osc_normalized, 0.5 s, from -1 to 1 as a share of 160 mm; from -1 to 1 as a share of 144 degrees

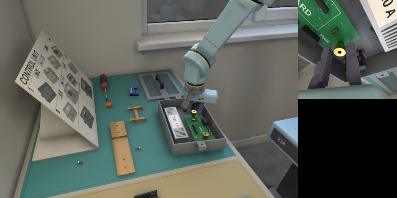R 442 -217 45, 0 0 -100, 88 -47 0, 25. Base. Camera 739 308 495, -21 -80 -57, -97 25 1

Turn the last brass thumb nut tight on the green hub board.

[-0.006, 0.072, 0.002, 0.003, -0.001, 0.408, 0.32, 0.000, 0.000, 0.000]
